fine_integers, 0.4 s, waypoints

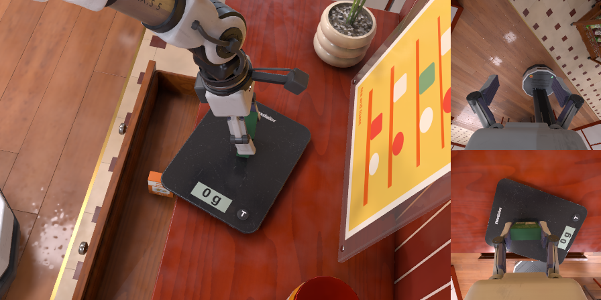R 654 -548 969, 24 -23 -94, -69 -72 0, 48. L 680 247 1052, 0 0 -100, 0 -100 0, 96. Camera 327 -845 1658, 35 36 -87, 82 -57 9
65375,-54839,96854,27610,-11118,4808,4825,67991,24720,105156,-31399,3,11,9600

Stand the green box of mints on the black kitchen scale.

65397,-54805,96002,27604,-11116,4794,4240,67985,24738,105157,-31410,2,-6,9600
